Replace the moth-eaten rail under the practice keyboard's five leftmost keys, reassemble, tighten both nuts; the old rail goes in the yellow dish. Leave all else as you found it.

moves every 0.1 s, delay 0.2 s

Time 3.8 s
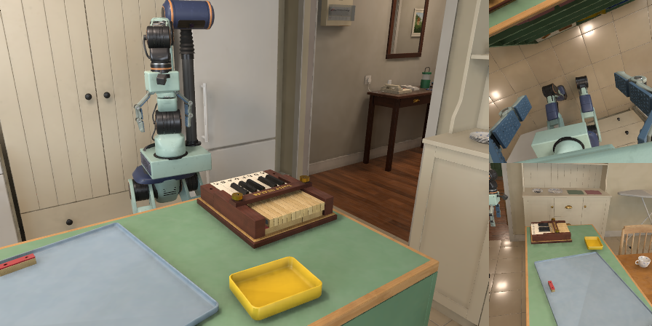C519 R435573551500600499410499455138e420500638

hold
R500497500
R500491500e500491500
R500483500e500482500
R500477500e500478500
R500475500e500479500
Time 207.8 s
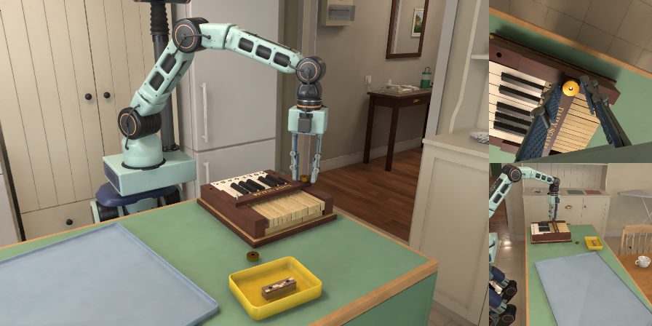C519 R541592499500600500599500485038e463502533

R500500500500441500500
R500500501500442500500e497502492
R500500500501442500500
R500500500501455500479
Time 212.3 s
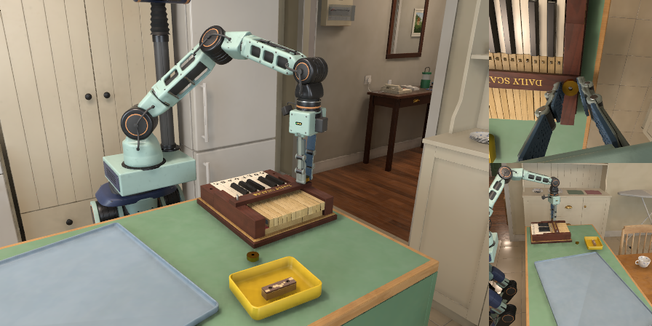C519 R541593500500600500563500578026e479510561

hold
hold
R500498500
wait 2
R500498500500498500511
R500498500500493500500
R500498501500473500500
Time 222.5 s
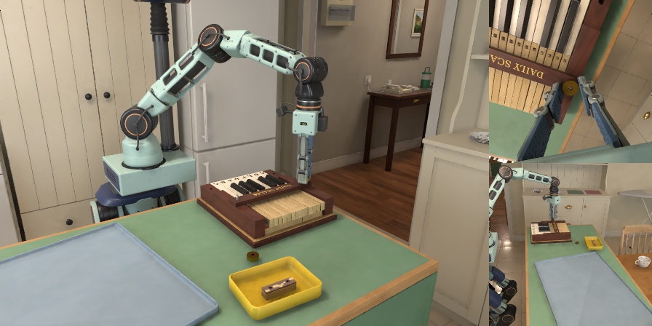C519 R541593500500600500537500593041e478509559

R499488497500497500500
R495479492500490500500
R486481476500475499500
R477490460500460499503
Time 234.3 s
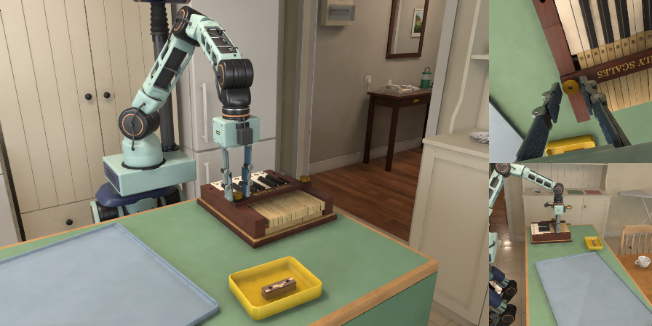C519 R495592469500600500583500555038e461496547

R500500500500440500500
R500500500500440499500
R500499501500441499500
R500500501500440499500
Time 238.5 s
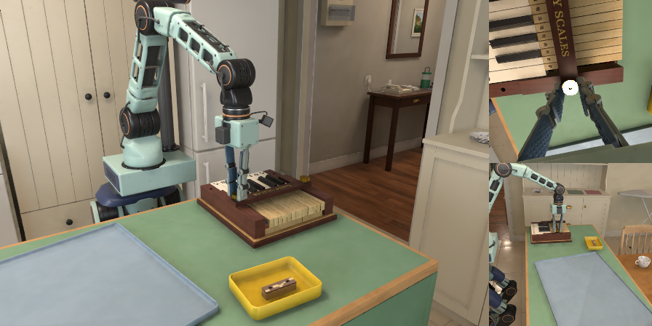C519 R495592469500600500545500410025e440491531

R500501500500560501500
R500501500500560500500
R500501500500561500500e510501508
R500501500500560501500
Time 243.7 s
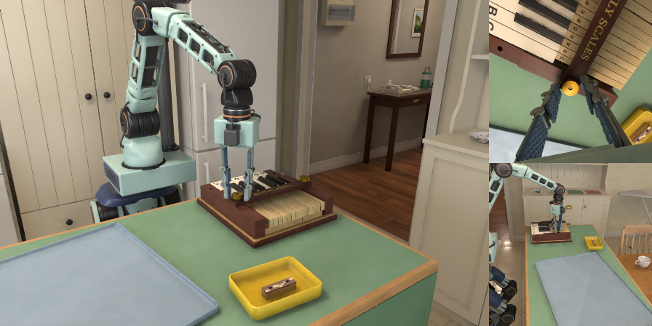C519 R495592469500600500599500484038e438491529

R500500500500465500500
R500500500500487500500
hold
hold
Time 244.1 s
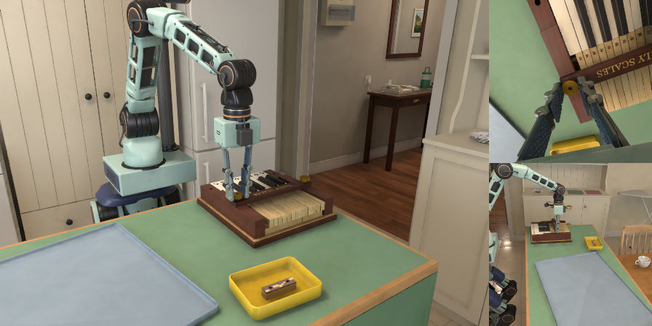C519 R495592469500600500588500547025e435491526

hold
hold
hold
R500500500500525500500
R500500500500550500490
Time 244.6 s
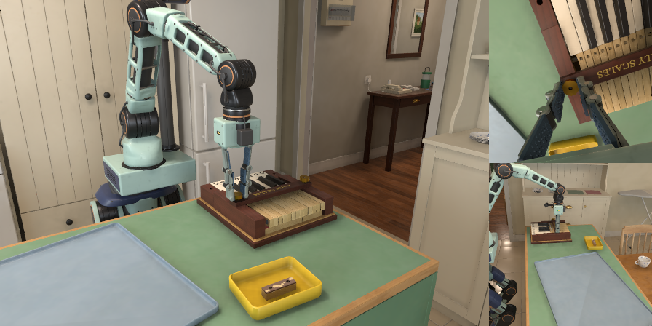C519 R495592469500600500588500547025e435491526

R500500500500560500500
R500500500500560501500
R500500500500560501500
R500500500500561501500
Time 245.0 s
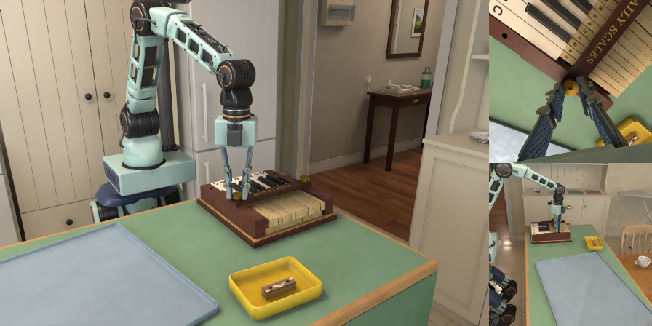C519 R495592469500600500595500468025e437491529

R500500500500561501500e511500509
R500500500500560501500
R500500500500559501500
R500500500501561501500
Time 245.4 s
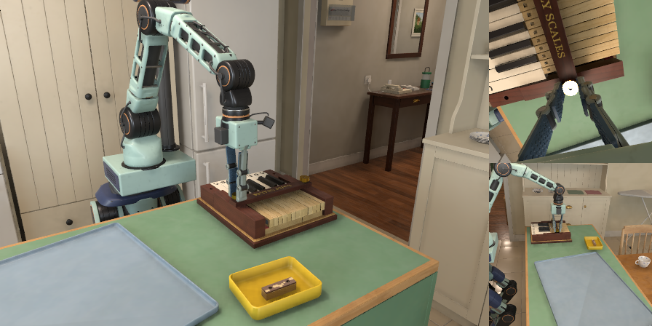C519 R495592469501600500535499406025e441490532

R500500500501560501500
R500500500501560501500
R500500500500560501500
R500500500500560501500
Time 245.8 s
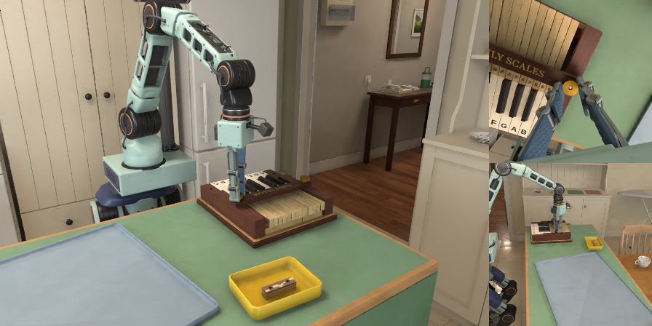C519 R495592469501600500458500409025e443491534

R500500501500559501500
R500500501500560501500
R500501501500561501500
R500501501500561501500
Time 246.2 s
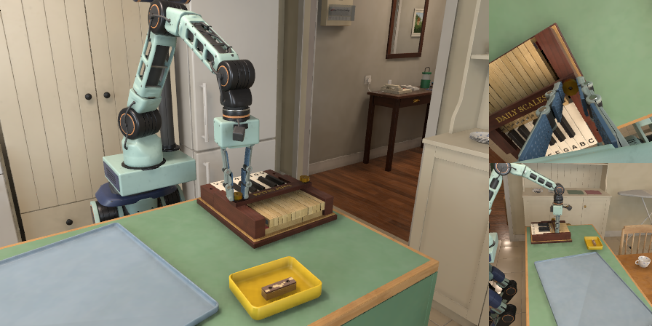C519 R495592469501600500401501487025e447491537

R500501501501560501500
R500501501501560501500e513504508
R500501501501560501500
R500501501501560501500
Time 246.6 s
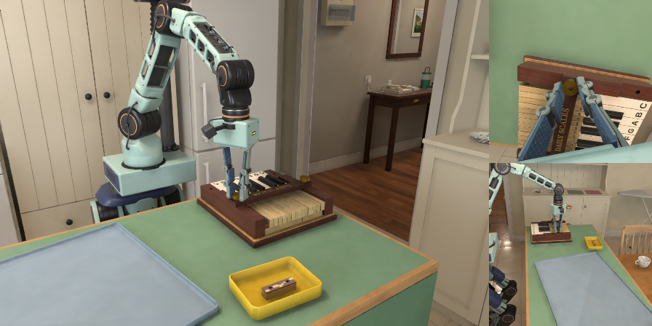C519 R495592469501600500421501562025e450492539

R500501501501560501500
R500501500501559501500
R500501500501560501500
R500501500501561501500
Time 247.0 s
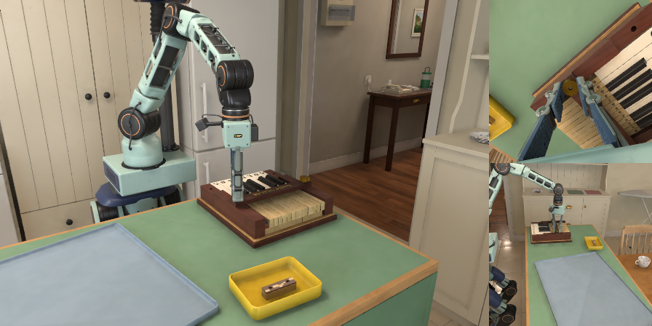C519 R495592470501600499509501600025e456493544

R500501500501561501500
R500501500501556501500e520511511
R500500500500535500500
R500500500500512500500
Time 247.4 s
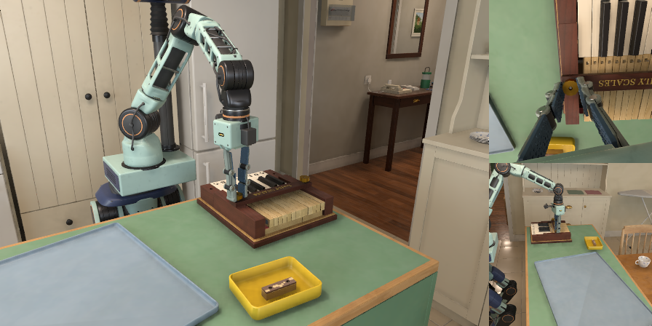C519 R495593470500600500577500564025e460496546

hold
hold
R500500500500498500513
R500500500500492500500
R500500500500472500500
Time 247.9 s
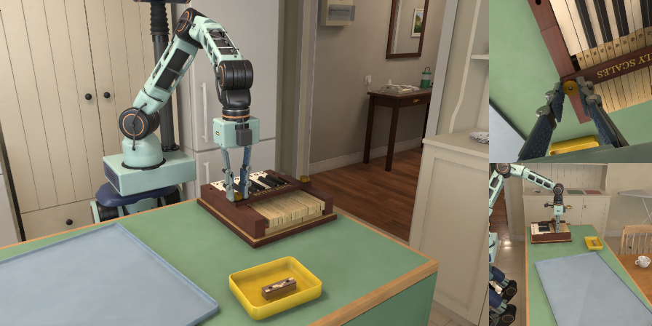C519 R495593470500600500589500546025e464498548

R500500500500452500500
R500500500500442500500
R500500500500440499500
R500500500500440499500
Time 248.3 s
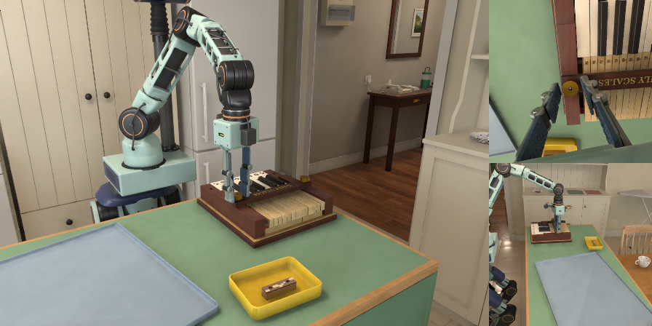C519 R495593470500600500564500577038e461496547

R499500500500441500500
R500500500500441500500
R500500499500440499500
R500500499500440499500e492497494
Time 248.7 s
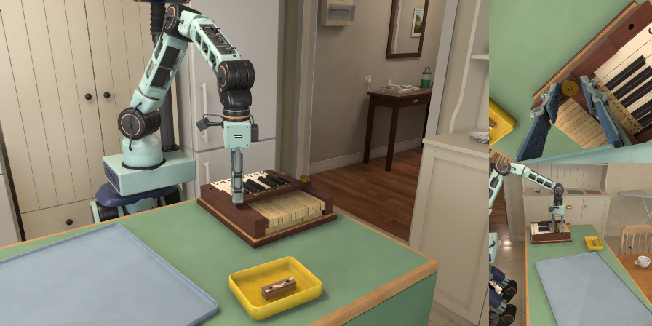C519 R495593470500600500480500598038e455493543

R500500500500441499500
R501500501500440500500
R500500500500441500500
R500500500500440500500
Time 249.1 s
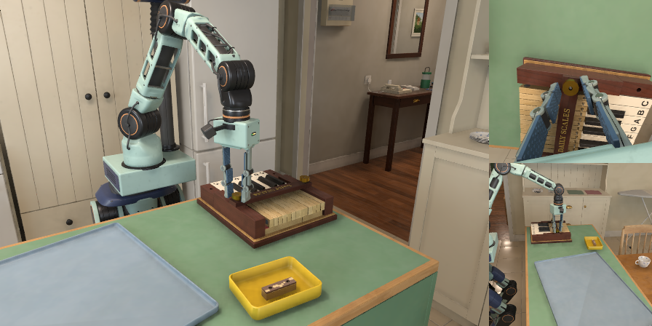C519 R495593470500600500407500537038e450492539

R500500500500440499500
R500500500501440499500
R500500500500440500500
R500500500500440500500
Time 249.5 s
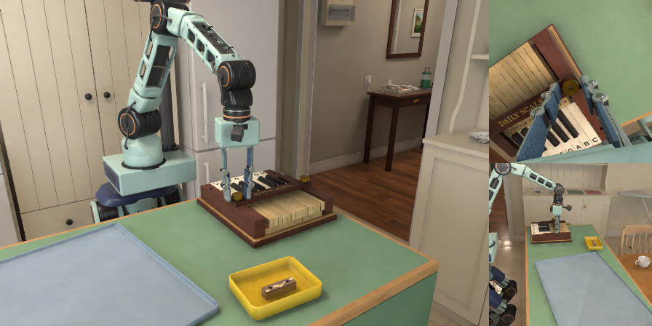C519 R495593469500600500408500460038e447491537

R500500500500440500500
R500500499500441499500
R500500500500440499500
R499500500500440500500
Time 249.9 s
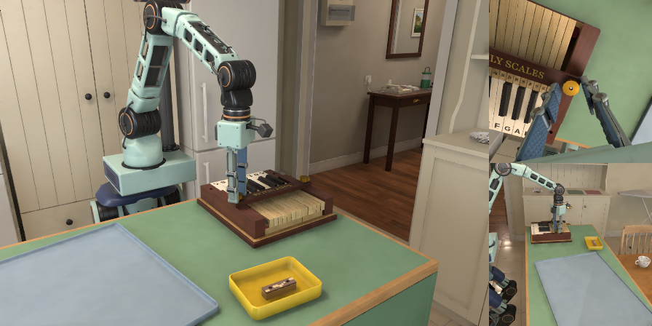C519 R495593469500600500484500401038e442491533

R500500500500441500500e496501496
R500500500500440500500
R500500501500440500500
R500500500500440500500
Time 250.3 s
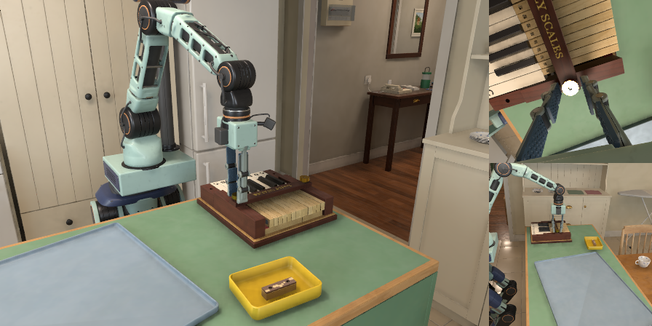C519 R495593469500600500567500426038e440491531

R500500500501440499500
R500500500501441499500
R500500500500444499479
R500500500500465500500
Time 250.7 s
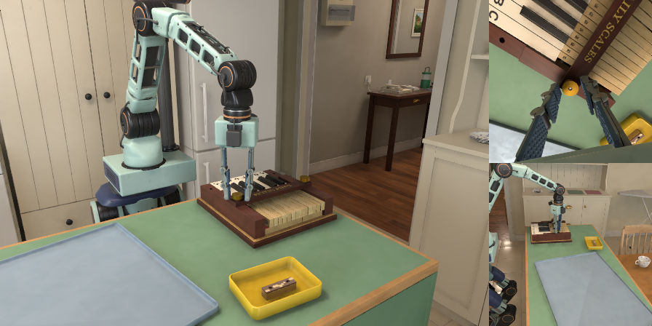C519 R495593469500600500600500506038e437491527

hold
hold
hold
hold
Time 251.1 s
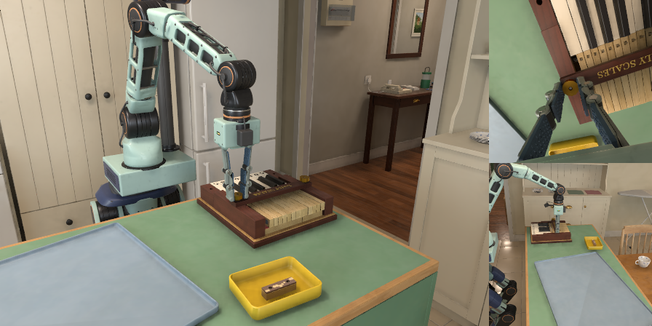C519 R495593469500600500588500547025e435491526

hold
hold
R500500500500524500500
R500500500500549500500
R500500500500558500500
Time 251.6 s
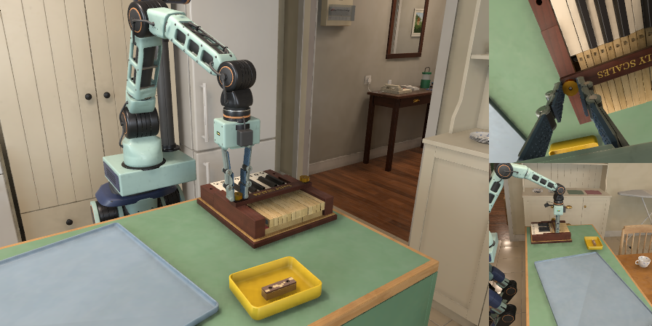C519 R495593469500600500594500534025e436491527

R500500500500560501500
R500500500500560501500
R500500500500559501500
R500500500500559501500e511500508
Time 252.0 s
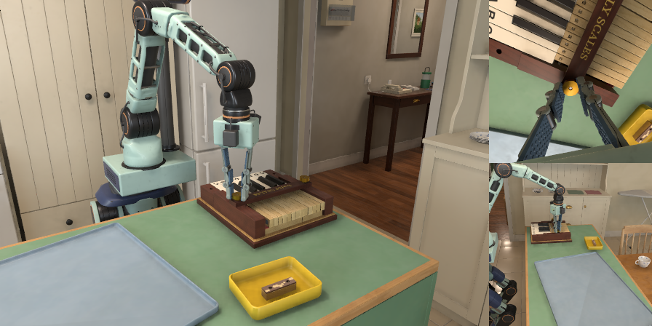C519 R495593469501600500586499449025e438491530

R500500500500559501500
R500500500500559502500
R500500500501560501500
R500500500501560501500
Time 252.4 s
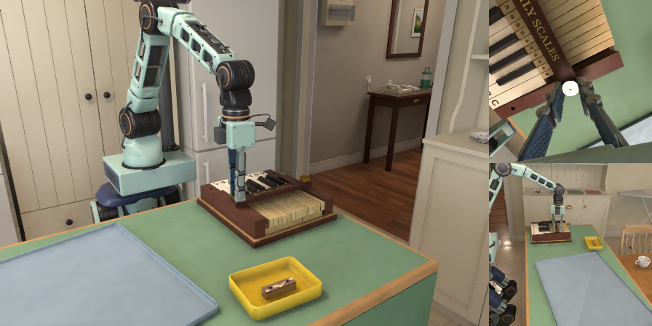C519 R495593469501600500526499404025e441490532

R500500500500559501500
R500500500500560501500
R500500501500559501500
R500500501500559501500
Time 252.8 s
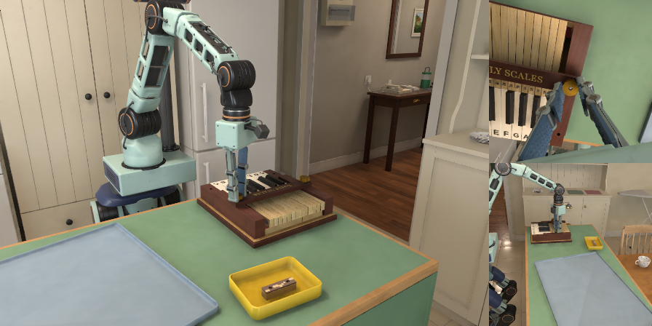C519 R495593469500600500441500419025e445491535

R500500501500558501500
R500501501500558501500
R500501501501559501500e512503508
R500501501501559501500
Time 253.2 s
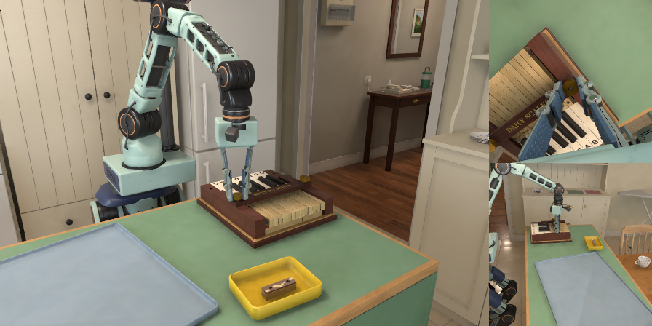C519 R495593469501600500400501494025e447491537

R500501501500560501500
R500501501500560501500
R500501501501559501500
R500501501501560501500
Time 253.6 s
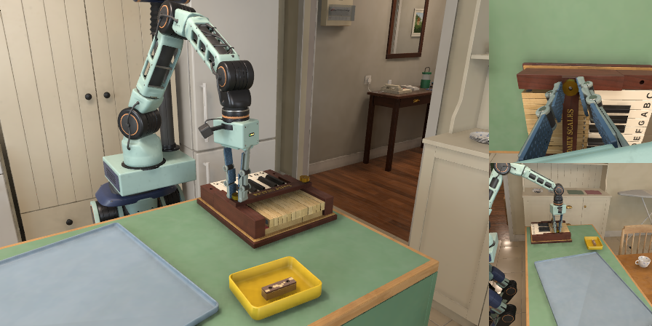C519 R495593469501600499432501573025e452492541

R500501501501560501500
R500500501501559501500
R500500500501560501500e517508509
R500500500501560501500
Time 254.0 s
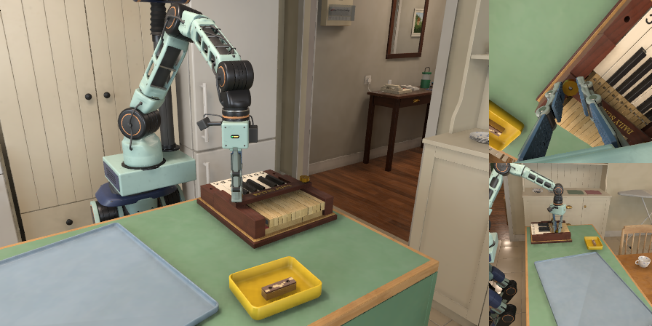C519 R495593470501600499513501599025e456494544

R500500500501555501500
R500500500500535500500
R500500500500514500500
hold
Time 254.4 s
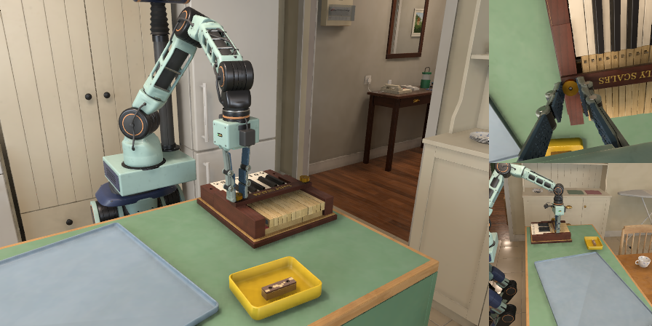C519 R495593470500600500581500559025e463497548

hold
R500500500500501500517
hold
hold
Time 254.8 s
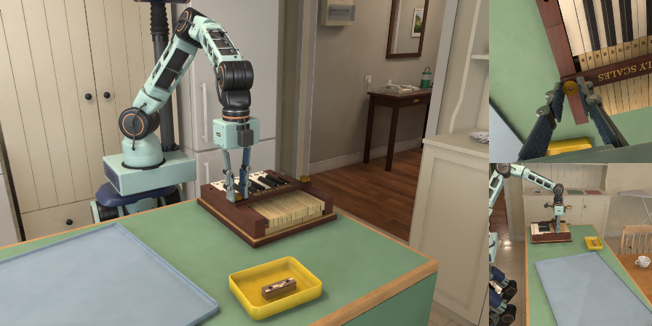C519 R495593470500600500584500554025e463497548

R500500500
R500498500
R500486500500497500500
R497472502500493500500
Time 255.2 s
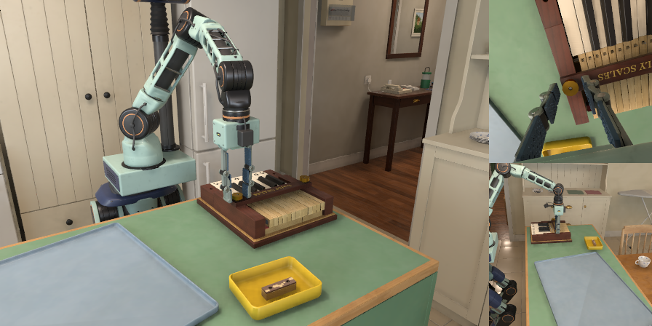C519 R495593470500600500584500554042e463497548

R487465508500486500500
R475465516500477500500
R462472526500471500500
R453481532500469500540
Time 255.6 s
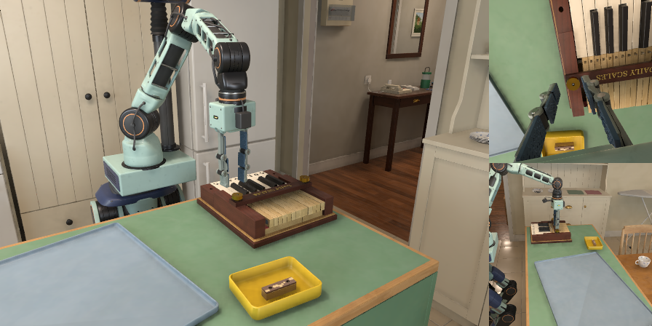C519 R491581472500600500575500566042e458493550

R452487533501470500540
R455490530501472501540
R466494522501479501540
R478496515501486501534
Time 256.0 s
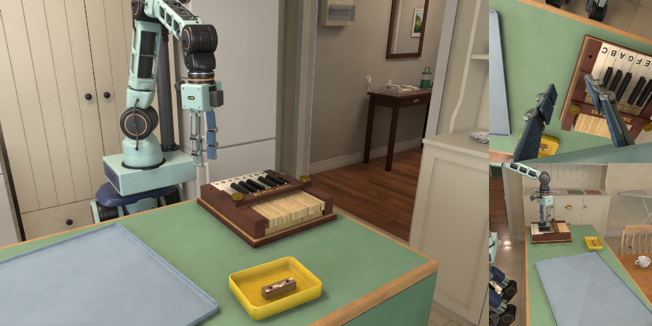C519 R472573485501600499539500592059e429481557

R489498508501493501500
hold
hold
R501500500500500500500
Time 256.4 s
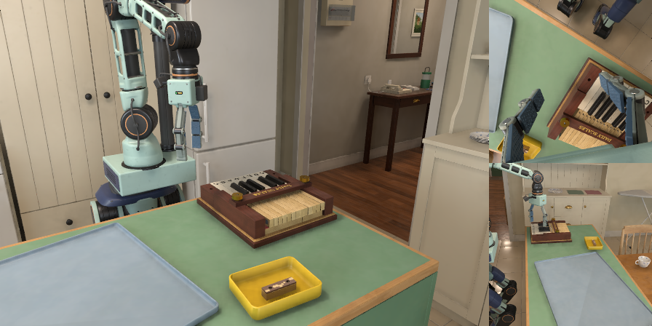C519 R463571490501600500521500598100e409480557

R500500500
hold
hold
hold
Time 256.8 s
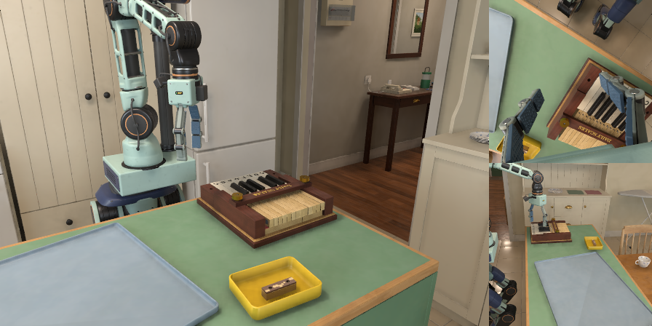C519 R463571490500600500521500598100e409480557

hold
hold
hold
hold
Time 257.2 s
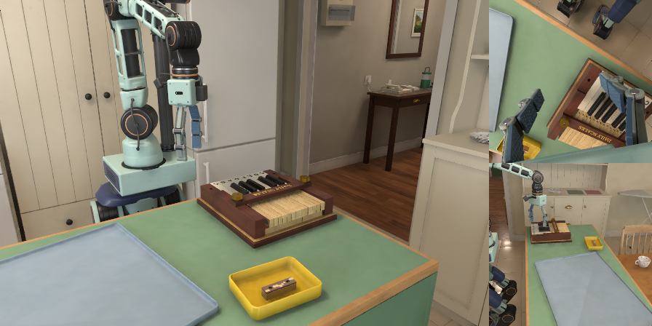C519 R463571490500600500521500598100e409480557

hold
hold
hold
hold
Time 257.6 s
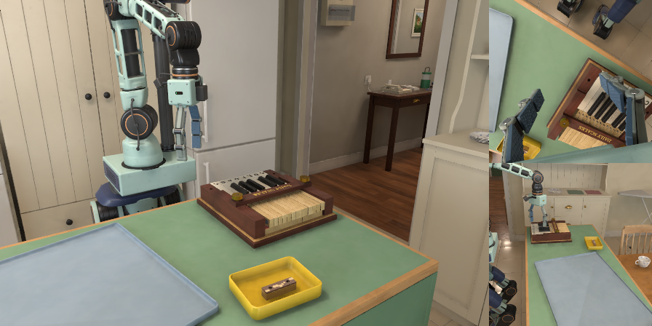C519 R463571490500600500521500598100e409480557

done
